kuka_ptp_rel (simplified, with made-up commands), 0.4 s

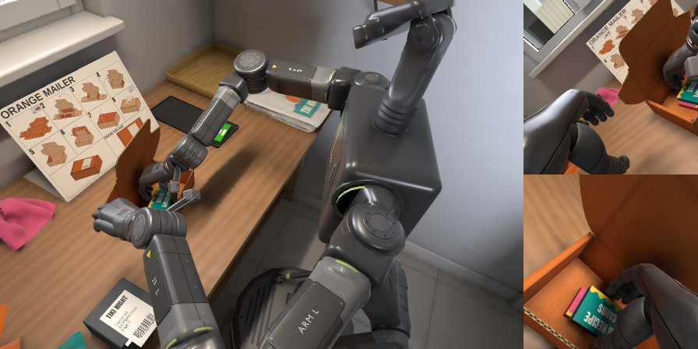R joints 84 16 -107 89 44 -63 83, 525 -1 45, 0 -4 -100, 99 13 -1, 66, tips 15 -3 124, 21 78 126, 4 78 125, -13 77 122, -28 93 108. L joints 97 67 -101 121 54 -42 46, 483 215 201, 22 -10 -97, -88 40 -24, 62, tips 15 -8 124, 21 -85 125, 4 -86 125, -12 -86 122, -26 -84 111. Torso joints 346. Base. Camera 166 574 856, 8 -68 -73, -97 -22 10

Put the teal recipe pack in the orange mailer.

R: PTP_REL {A1 6.67, A2 9.29, A3 1.86, A4 11.22, A5 4.66, A6 -3.81, A7 -1.59}
R: GRIP(81.7)
R: SET_thumb({thumb_x 0.0, thumb_y 3.9, thumb_z 0.2})
R: SET_index({index_x 0.0, index_y 7.8, index_z 0.0})
R: SET_middle({middle_x 0.0, middle_y 7.2, middle_z 0.0})
R: SET_ring({ring_x 0.0, ring_y 8.1, ring_z 0.1})
R: SET_little({little_x 0.0, little_y 0.3, little_z -0.2})
L: PTP_REL {A1 -0.20, A2 -0.10, A3 -0.07, A4 -0.07, A5 -0.30, A6 0.10, A7 0.19}
L: GRIP(61.9)
L: SET_little({little_x 1.0, little_y 3.4, little_z 1.6})
SET_torso({t1 1.4})
